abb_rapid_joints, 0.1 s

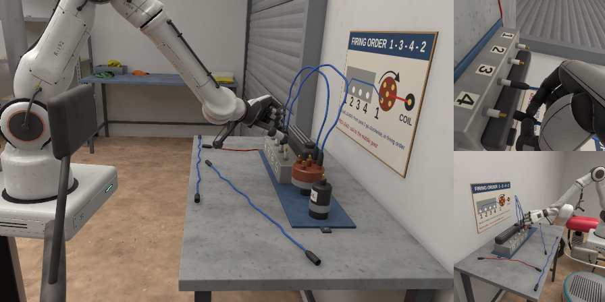R joints -23 22 118 -25 -44 -33, 693 344 159, 89 11 -45, -7 99 11, 0, tips 25 50 155, 26 79 158, 9 64 89, -14 62 79, -32 59 72. Torso joints 521. Base. Camera 582 -747 474, -7 94 -33, 99 9 4
MoveAbsJ [-23.0,21.9,118.5,-25.4,-44.4,-32.9], vmax, fine, tool0;
g_MoveTo 0.2;
Set_thumb [25.4,50.2,155.0];
Set_index [25.7,78.9,157.5];
Set_middle [9.4,64.4,88.7];
Set_ring [-14.4,61.6,79.3];
Set_little [-31.6,59.5,72.0];
Set_torso [521.0];
Set_base [0.0,0.0,0.0];

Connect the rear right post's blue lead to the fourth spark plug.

MoveAbsJ [-22.7,23.4,117.9,-24.7,-45.9,-34.0], vmax, fine, tool0;
g_MoveTo 0.1;
Set_thumb [28.6,72.1,143.1];
Set_index [30.2,59.8,145.6];
Set_middle [9.4,63.9,88.1];
Set_ring [-14.6,61.8,79.2];
Set_little [-30.9,59.4,72.1];
Set_base [0.1,-0.1,0.0];
